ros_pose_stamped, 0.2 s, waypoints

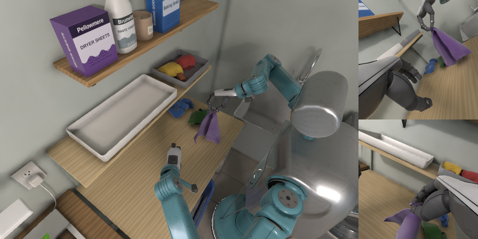R 438 -25 1144, 12 40 -91, 99 5 15, 0, tips 17 43 122, 21 58 124, 5 56 124. L 458 246 1068, 23 -35 -91, -48 77 -42, 51, tips 15 -14 124, 21 -79 126, 4 -80 125. Base. Camera 229 590 1787, 36 -56 -75, -82 -57 3
right_pose: {position: {x: 0.4379, y: -0.0255, z: 1.1442}, orientation: {x: -0.663, y: -0.717, z: -0.194, w: 0.093}}
right_gripper: {position: 0.0000}
right_thumb: {thumb_x: 0.0169, thumb_y: 0.0430, thumb_z: 0.1218}
right_index: {index_x: 0.0214, index_y: 0.0575, index_z: 0.1245}
right_middle: {middle_x: 0.0045, middle_y: 0.0559, middle_z: 0.1237}
left_pose: {position: {x: 0.4580, y: 0.2464, z: 1.0681}, orientation: {x: -0.271, y: 0.938, z: -0.206, w: 0.061}}
left_gripper: {position: 0.0508}
left_thumb: {thumb_x: 0.0153, thumb_y: -0.0136, thumb_z: 0.1245}
left_index: {index_x: 0.0210, index_y: -0.0792, index_z: 0.1258}
left_middle: {middle_x: 0.0040, middle_y: -0.0796, middle_z: 0.1252}
base: {forward: 0.0000, left: 0.0000, turn_left: 0.000}

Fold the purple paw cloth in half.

right_pose: {position: {x: 0.4462, y: -0.0157, z: 1.1736}, orientation: {x: -0.655, y: -0.718, z: -0.218, w: 0.092}}
right_thumb: {thumb_x: 0.0167, thumb_y: 0.0548, thumb_z: 0.1168}
right_index: {index_x: 0.0206, index_y: 0.0474, index_z: 0.1205}
right_middle: {middle_x: 0.0048, middle_y: 0.0530, middle_z: 0.1226}
left_pose: {position: {x: 0.4581, y: 0.2461, z: 1.0683}, orientation: {x: -0.271, y: 0.938, z: -0.206, w: 0.061}}
left_thumb: {thumb_x: 0.0155, thumb_y: -0.0137, thumb_z: 0.1250}
left_index: {index_x: 0.0209, index_y: -0.0794, index_z: 0.1258}
left_middle: {middle_x: 0.0040, middle_y: -0.0801, middle_z: 0.1257}
